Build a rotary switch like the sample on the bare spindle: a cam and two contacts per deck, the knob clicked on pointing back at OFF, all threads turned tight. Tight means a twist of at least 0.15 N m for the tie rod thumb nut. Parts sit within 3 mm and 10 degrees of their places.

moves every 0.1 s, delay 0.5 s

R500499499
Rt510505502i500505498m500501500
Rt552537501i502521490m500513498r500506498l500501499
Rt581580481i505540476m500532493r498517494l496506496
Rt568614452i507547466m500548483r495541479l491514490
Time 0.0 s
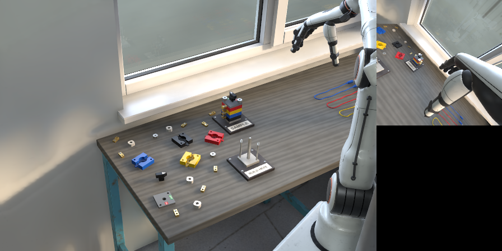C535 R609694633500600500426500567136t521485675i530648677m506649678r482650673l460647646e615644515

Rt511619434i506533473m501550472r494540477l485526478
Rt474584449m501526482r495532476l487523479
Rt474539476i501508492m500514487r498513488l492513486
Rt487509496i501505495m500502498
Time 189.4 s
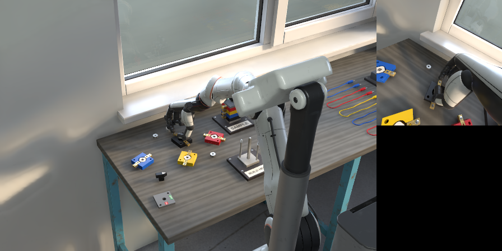C535 R485775620480597485437499578010t525544655i525586657m509564589r486560580l469559573e546668517

Rt500498500i500502500
Rt500497500i500504500m500500501r500500501l500500501
Ri499505500m500499507r500498506l501497504
Rm500499508r500498505l501497508
Rm500500508r500496506l500499505
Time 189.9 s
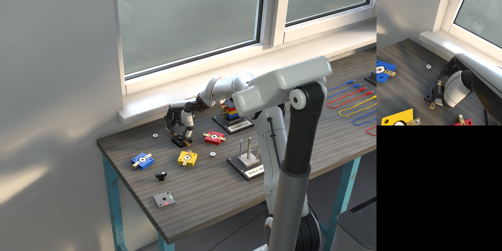C535 R485775620480597485437499578011t525544655i525586657m509564589r486560580l469559573e546668518

Rm500500508r500499507l500500503
Rm499499507r500500506l501500502
Rm499500503r500501505l501500502
Rm500500502l500500502
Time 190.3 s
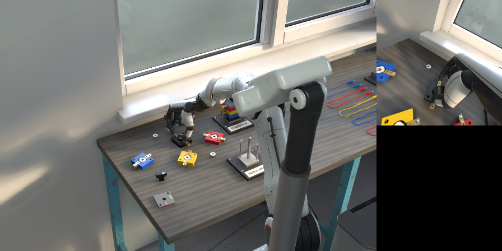C535 R485775620480597485437499578015t525541655i525590657m509564591r486560582l469558574e546668518

Rm500499502l500500503
Rm500499502
Rm500500502
R500497499500501500500m500500501l501499501
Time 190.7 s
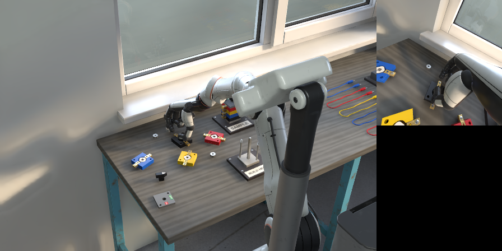C535 R485775620480597485437499578016t525540655i524592657m509563602r486557591l469556580e546668518

R500492500500503500500
R500488500500510501500
R499486501500518502500
R498487501500522502500
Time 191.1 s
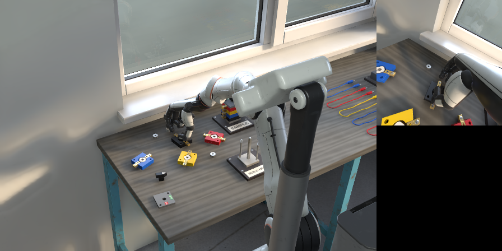C535 R485775620480597485437499578016t525540655i524593657m509562605r486557594l469556584e546668518

R498491501500521501500
R499493501500520500500
R499494501500518500500
R499494501500515501500
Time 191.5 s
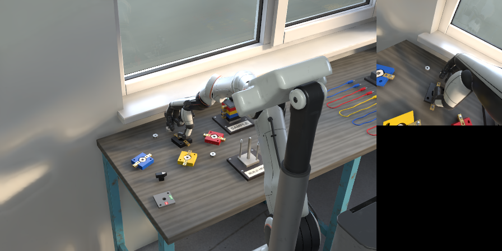C535 R485772620478597486443499582016t525540655i524593657m509562605r486557594l470555585e546666515

R499496501501513501500
R499496501501512500500
R499496500500512500500
R499497500500512500500
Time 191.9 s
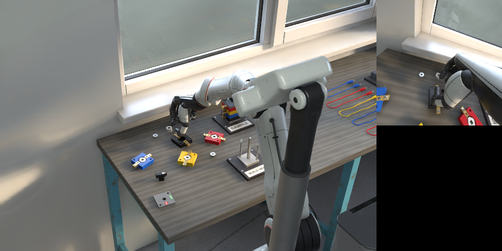C535 R484768621472596493472498596016t525540655i524593657m509562605r486557594l470555585e545661509

R499498501501512500500
R499498501501513500500
R499498501500513500500
R499499501500512500500
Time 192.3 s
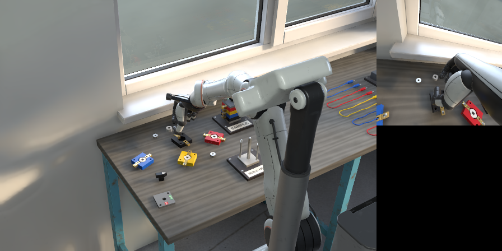C535 R483767622469595500493498600016t525540655i524593657m509562605r486557594l470555585e543659505

R498499501501514500500
R498499501501519501500
R497499501501524501500
R497500502502527501500
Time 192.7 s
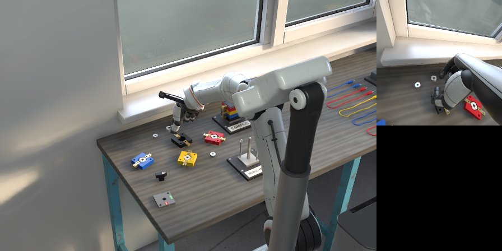C535 R482766623468595506512498599016t525540655i524593657m509562605r486557594l470555585e541658503

R496500503502529501500
R495502503502531501500
R495506502502531500500
R495509502502530500500
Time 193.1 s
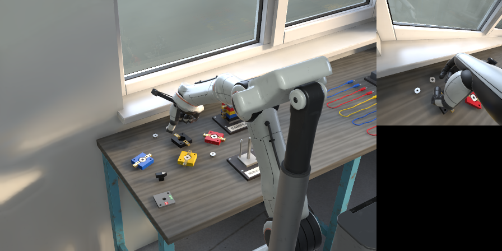C535 R482765624469594513534498594016t525540655i524593657m509562605r486557594l470555585e537659503

R495509502501529500500
R495509502501526500500
R495508502501523500500
R497506501501517500500
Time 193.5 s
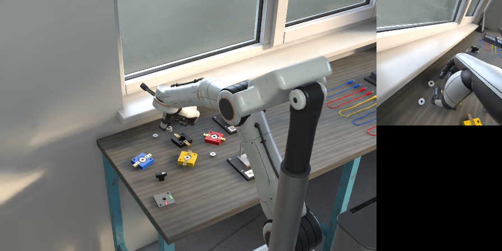C535 R480766626475593528570498571016t525540655i524593657m509562605r486557594l470555585e529664505

R498505500501512500500
R499503500500507500500t499501500
R500501500500503500500
R501500500500501500500
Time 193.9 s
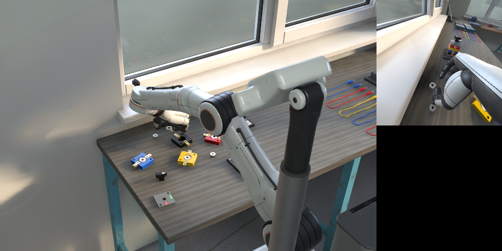C535 R479769628488592538593497536016t525540655i524593657m509562605r486557594l470555585e517677512

hold
hold
hold
hold
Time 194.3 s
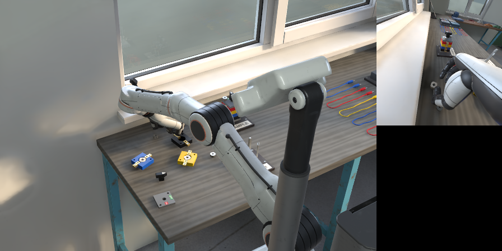C535 R478771629496591541599497517016t525540655i524593657m509562605r486557594l470555585e512688516

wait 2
R500501503
R500504506
R500508508
R499510508
R500508505
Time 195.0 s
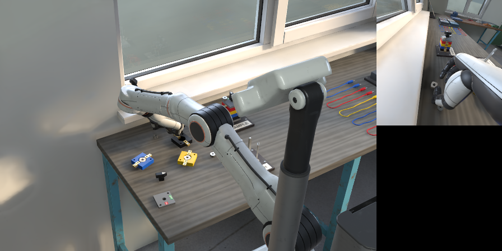C535 R478771629497591541599497516015t524541655i524593657m509562605r486557594l470555585e512689516

R501505502
hold
hold
hold
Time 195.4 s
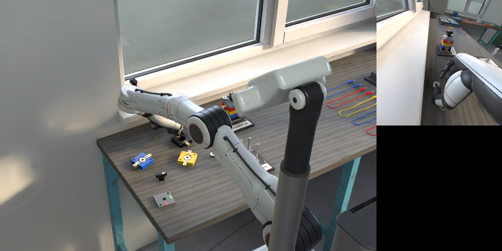C535 R478773632497591541599497516015t524541655i524593657m509562605r486557594l470555585e511692518

R500499499
hold
hold
hold
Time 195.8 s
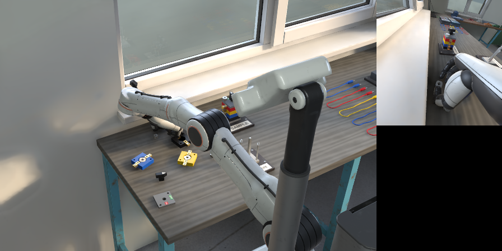C535 R478776633497591541599497516015t524541655i524593657m509562605r486557594l470555585e511695519

Rt501504500i501495500
hold
Rt500504500i500494500
Ri501494500
Rt500502500i501494500
Rt500502500i501494500
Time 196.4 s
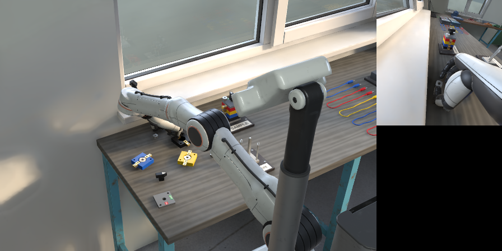C535 R477776633497591541599497516015t524541655i524593657m509562605r486557594l470555585e510695519

Rt500499499i500499499
Rt500503498i500496497m500500499r500500499l500500499
Rt501507497i501494496m500500495r500500496l501500496
Rt501509497i501492496
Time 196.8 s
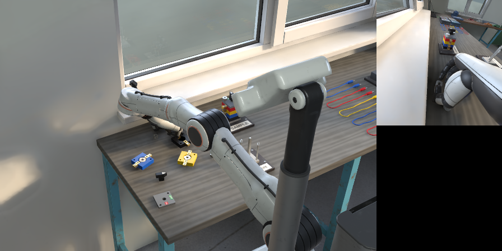C535 R477776633497591541599497516007t524546655i525586657m509562605r486557594l470555585e510695519

Rt501509496m500500495r500500496l501501496
Rt501510496i502490496m500500496r500500496l501501496
Rm500500496r500500496
Rm500500496r500501496l500501497
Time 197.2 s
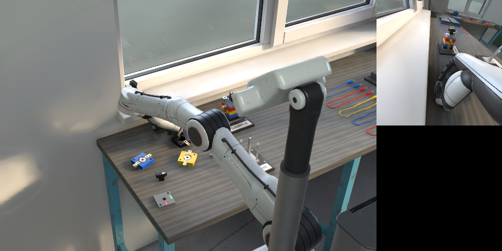C535 R477776633497591541599497516006t524545655i526583657m509562605r486557593l470555584e510695519

Rm500500496r499501496l500501497
Rm500500496r499501496l500501497
Rt501511496m500500496r499501496l500501497
R501497499
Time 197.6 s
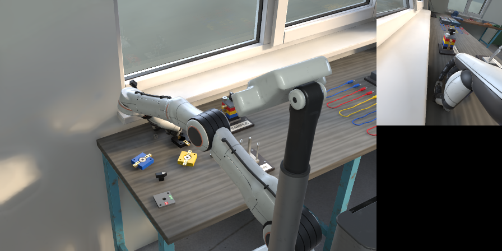C535 R477776633497591541599497516006t525545655i526583657m509562599r486557588l470556579e510695519

R502493498500501500500m500501497r500502498l500501498
R506488492500503500500
R512482482501507500500
R517481473501511500500m500501500r499502499l500501500
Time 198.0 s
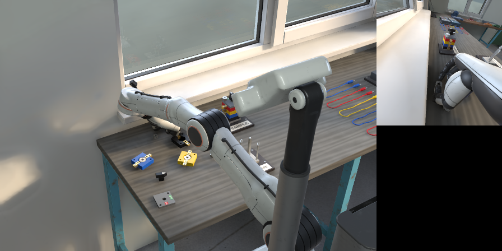C535 R477776633497591541599497516006t524545655i526583657m509562593r486558583l470558575e510695519

R521487468501514500500
R521495469501514500500
R518500473500512499500
R513503480499509499500
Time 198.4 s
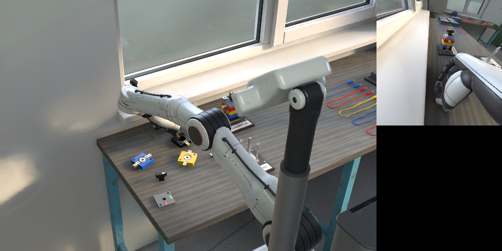C535 R478774632497591541599497514006t524545655i526583658m509563589r486559580l469559572e511693519

R508505490499505499500
R504505497
R502503499500501500500
R501500499500501500500
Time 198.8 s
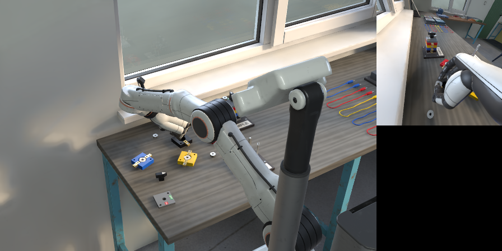C535 R486768619504590543600498496007t524545655i526583658m509564589r485561579l468560572e514682513

hold
hold
hold
hold
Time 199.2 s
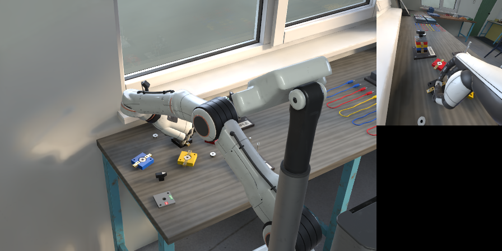C535 R490770614508590542599497488007t524545655i526583658m509564589r485561579l468560572e514681512

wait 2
R501500500
R502502500500500501500
R502504499
R502504499
R501504499
R501504500
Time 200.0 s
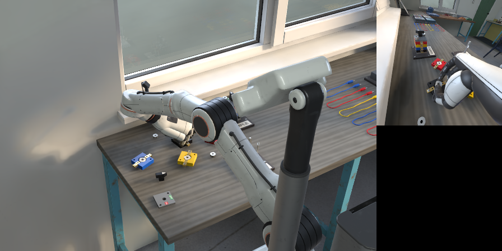C535 R490771614509590542599497487007t524545655i526583658m509564589r485561579l468560572e514681513

R501503500
R501501500
R501501500
hold
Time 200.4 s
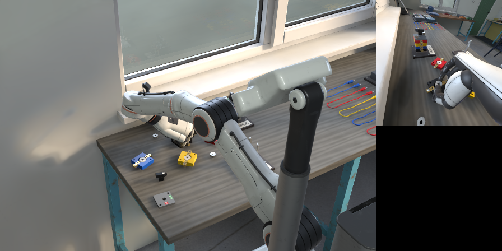C535 R490772614508590542599497487007t524545655i526583658m509564589r485561579l468560572e514681513

hold
hold
Rt501505498i501495498
Rt499500500i500499500
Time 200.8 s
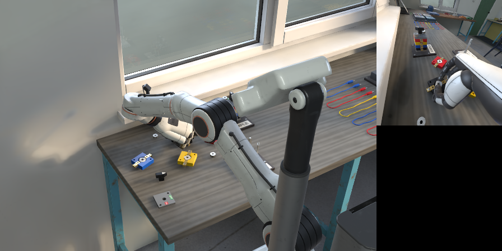C535 R491774614508590542599497487007t524545655i526583658m509564589r485561579l468560572e514682513

Rt500499500i500501500
Rt500498500i500502500
Rt500497500i500503500
Rt500496500i499504500
Rt500494500i499507499m500499506r500498505l501497503
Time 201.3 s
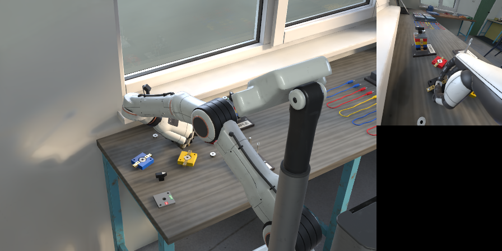C535 R491774614508590542599497487007t525545655i526583658m509564589r485561579l468560572e514682513

Ri499505499m500498510l500498503
Rt500497500m500498511r500498509l500499506
Rm500500508r500499507l501499504
Rt500501500m500500506r500500505l502497505
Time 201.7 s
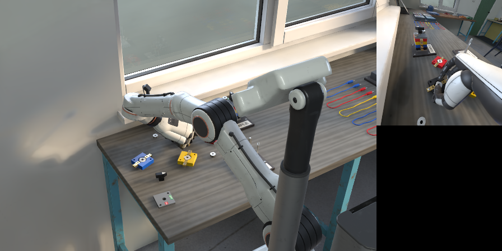C535 R491774614508590542599497487010t524543655i526585658m509564589r485561579l468560572e514682513

Rr500500503l501498505
Rt500502500r500500503l501499505
Rt500503500l501500503
Rt500503500r500499502
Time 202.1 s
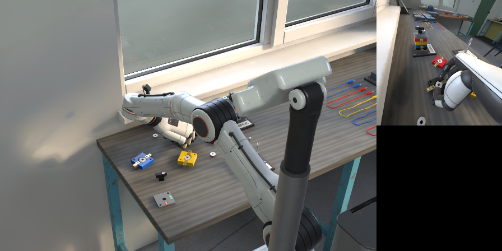C535 R491774614508590542599497487017t524538655i525591657m509561600r485558587l468558577e514682513

R501494499
R501487499
R500481500
R500479500
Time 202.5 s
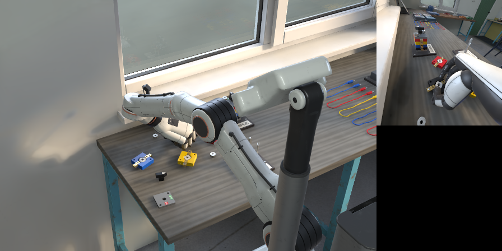C535 R491774614508590542599497487015t525540655i525591657m509561605r486558593l470555584e514682513

R501484499499501500500
hold
R501498500500500500500
hold
R501499500
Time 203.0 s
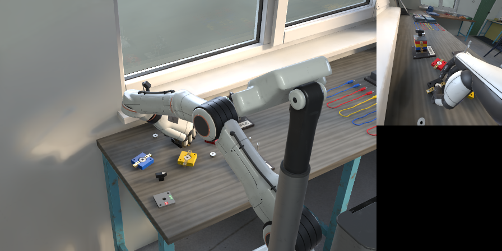C535 R490770614508590542599498487013t525542655i525591657m509561605r486557594l470555584e515680512

Rt500499501i499501502
Rt500491510i497513513
Rt499473521i496534521
Rt500456519i497547515
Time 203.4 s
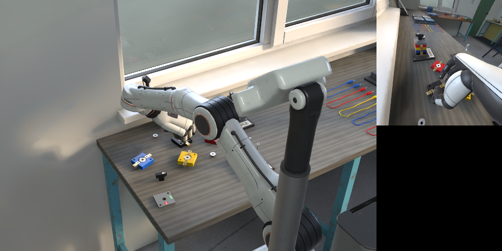C535 R490766614508591541599497486013t525542655i525591657m509561605r486557594l470555584e515680512

Rt498455508i500538504
Rt497471500
Ri501507499
Rt499496499i500503499
hold
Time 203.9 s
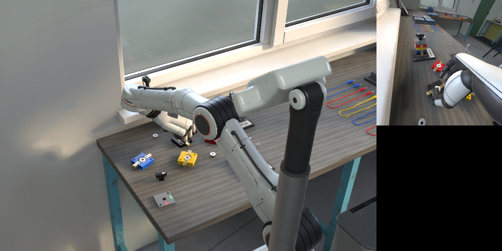C535 R491766614508591541599497487033t525531667i521609673m509561605r486557594l470555584e515679512

hold
R501499499499498500500t500503501i500493502
R502498498499495500500t500509501i500486502
R503497498498492501500t500512501i500482501
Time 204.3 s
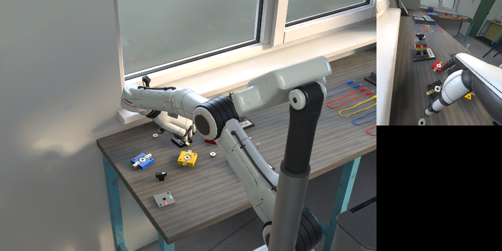C535 R491766614508591541599497487098t521485675i521647676m509561605r486557594l470555584e515679512

R504496498497489501500t500511500i500487500
R504496497496488500500t500511500i500489500
R504496497496487500500t500513500i500488500
R504497497496487500500t500513500i500487500
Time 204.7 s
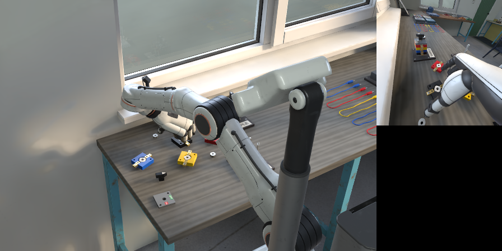C535 R490766614508591541599497488098t521485675i521647676m509561605r486557594l470555584e515679512

R504497498496488500500t500512500i500495500
R503497498496488500500t500511500i500495500
R503497497496487500500t500501500
R503498497496487499500t500504500i500490500m500500498r500500497l500501498
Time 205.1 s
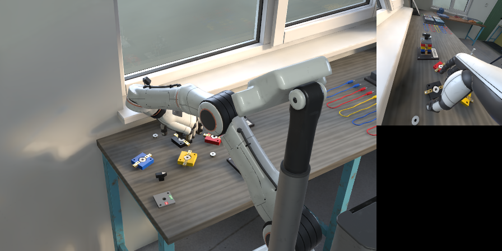C535 R491765613501592538600497503073t522500677i521626678m509561605r486557594l470555584e519673508

R503499497496487499500i500499500m500500501r501500500l500501500
R503500498497488499500t500504500i500497500m500500501
R504500498497488499500t500502500i500503500r500500502
R503500498497488499500i500502500
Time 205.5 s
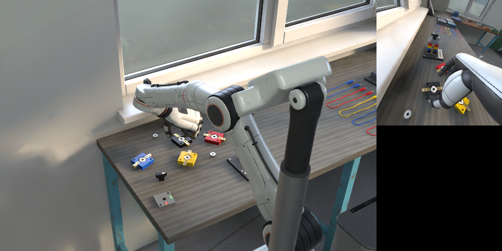C535 R492764612495595532597498522051t522516677i521615678m509561605r486557594l470555584e523667505

R503500497497488499500
R502499498497490499500
R502499498498492499500
R502500499499494499500
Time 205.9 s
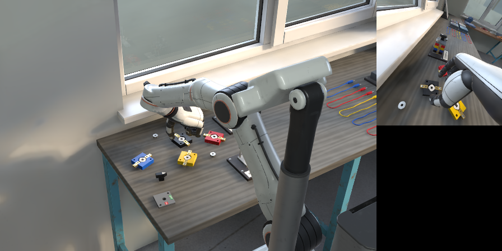C535 R493765611491596525591498541045t522519677i521610678m509561605r486557593l470556584e527662502

R502499499499495499500
R501499499
hold
hold
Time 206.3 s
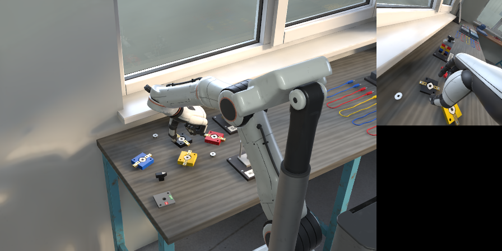C535 R493765610489598518582499557045t522520677i521612678m509561605r486557594l470556584e531659499

hold
hold
hold
hold
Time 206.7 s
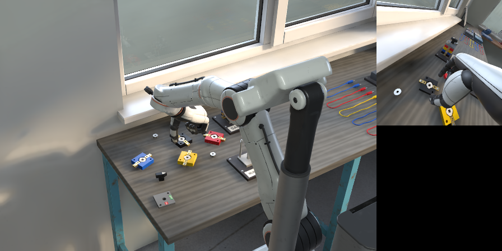C535 R494765609489598516578499562045t522520677i521612678m509561605r486557594l470556584e532658499

R498502503
R496504506500499500500
R493508509
R492510510500499501500
R495512507
R499510503
R500507500
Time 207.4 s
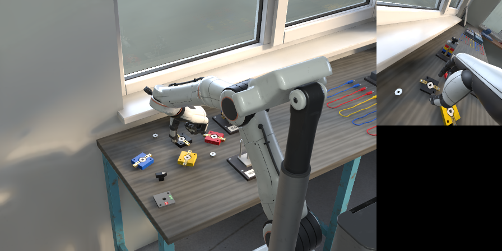C535 R493766610489598516578499562045t522520677i521612678m509561605r486557594l470556584e531659499

R500505499
hold
hold
hold
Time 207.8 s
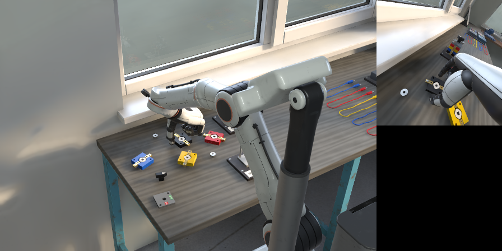C535 R490771614489598515577499563045t522520677i521612678m509561605r486557594l470556584e529663503

hold
hold
Rt500501500
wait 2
Rt500506500i500495500
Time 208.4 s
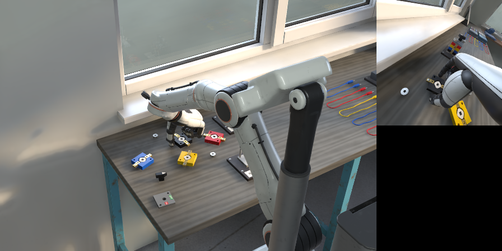C535 R490773614488598515577499563045t522521677i521612678m509561605r486557594l470556584e528664504

hold
Ri500495500
Rt500505500i500495500
Ri500495500
Rt500505500i500495500
Rt500501500i500499500
Rt500506499i501494499m500500499r500500498l500500499
Rt500512498i501489498m500500495r500500496l500500496
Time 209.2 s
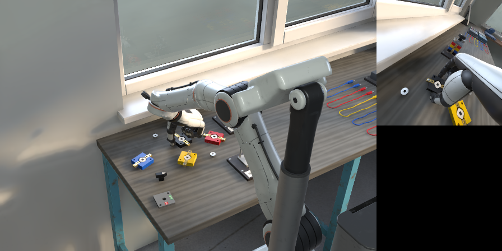C535 R490773614488598515577500563037t522525677i521607678m509561605r486557594l470556584e528664504

Rt501516497i502485497r500500496l501501496
Rm500500495r500500496l501501496
Rt501516497i502485497m500500495r500500496l501501497
Ri501485497r500500496l501501497
Rm500500496r500501496l500501497
R501499500m500500496r500501496l500501497
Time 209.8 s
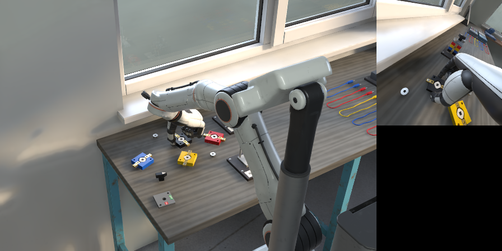C535 R490773614488598515577500563033t522528677i522603678m509561603r486557592l469556583e528664504

hold
Rm500501496r499501496l500501497
R502497499500499500500
R503492498500498500500
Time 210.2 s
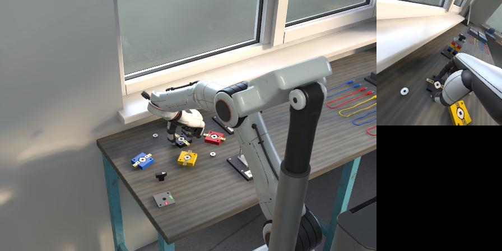C535 R490773614488598515577500563032t522529676i522603678m509562597r486557587l470557578e528664504

R510483495501494500500m500502498r500502498l500500499
R520472491501488500500
R530465486500481500500
R537464483500477500500
